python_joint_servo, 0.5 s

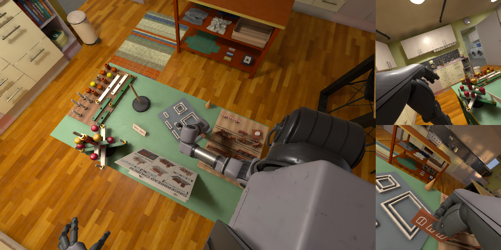R joints -11 -4 84 -42 -82 107, 298 -352 119, -1 -2 -100, -14 -99 2, 1, tips 14 38 124, 21 54 126, 5 54 125, -12 42 56, -28 39 51. L joints -29 5 140 13 -43 10, 394 238 394, 50 -28 -82, -87 -9 -49, 96, tips 15 12 123, 26 -105 124, 5 -106 125, -16 -106 122, -40 -102 103. Torso joints 714. Base. Head -59 69. Camera 189 -48 1001, 19 -31 -93, -85 -52 0
right.servo_j([-0.197, -0.074, 1.474, -0.741, -1.439, 1.865])
right.gripper.move(0.001)
right.move_thumb(0.014, 0.038, 0.124)
right.move_index(0.021, 0.054, 0.126)
right.move_middle(0.005, 0.054, 0.125)
right.move_ring(-0.012, 0.042, 0.056)
right.move_little(-0.028, 0.039, 0.051)
left.servo_j([-0.499, 0.094, 2.451, 0.227, -0.755, 0.174])
left.gripper.move(0.096)
left.move_thumb(0.015, 0.012, 0.123)
left.move_index(0.026, -0.105, 0.124)
left.move_middle(0.005, -0.106, 0.125)
left.move_ring(-0.016, -0.106, 0.122)
left.move_little(-0.040, -0.102, 0.103)
torso.move(0.714)
base.move(0.000, 0.000, 0.000)
head.move(-1.023, 1.202)

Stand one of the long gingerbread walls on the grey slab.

right.servo_j([0.115, -0.049, 1.108, -0.686, -1.511, 2.053])
right.move_thumb(0.017, 0.056, 0.118)
right.move_index(0.020, 0.043, 0.121)
right.move_middle(0.005, 0.047, 0.122)
right.move_ring(-0.011, 0.041, 0.057)
right.move_little(-0.027, 0.039, 0.052)
left.servo_j([-0.500, 0.096, 2.452, 0.228, -0.754, 0.175])
head.move(-1.021, 1.201)
